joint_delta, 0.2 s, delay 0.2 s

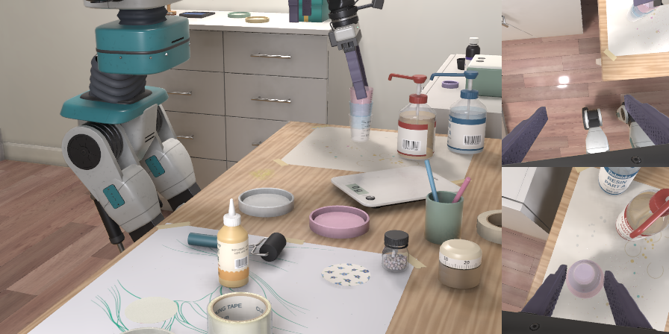R joints 94 8 -103 56 -90 71 -137, 644 -57 875, 26 3 -97, 10 -99 0, 61. L joints 118 34 -101 99 -67 91 -116, 439 138 1029, 0 0 -100, 0 -100 0, 128. Torso joints 324. Camera 950 -1863 1297, -30 90 -32, 95 31 -2

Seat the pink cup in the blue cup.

R506504502507502505503512
